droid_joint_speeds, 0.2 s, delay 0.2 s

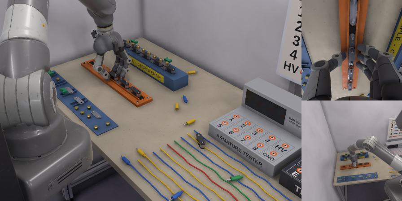R joints -45 51 -23 84 6 53 17, 629 304 842, 7 -2 -100, 96 -26 7, 32, tips 0 -28 176, 30 25 178, 0 27 179, -30 25 177. Torso joints 748. Camera -289 -621 1557, 65 52 -55, 61 -79 -3

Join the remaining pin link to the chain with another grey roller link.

[-0.02, -0.21, -0.04, 0.13, -0.09, 0.09, -0.04, 0.76, 0.000, 0.000, 0.000, 0.000, 0.000, 0.000, 0.000, 0.000, 0.000, 0.000, 0.000, 0.000, 0.000]
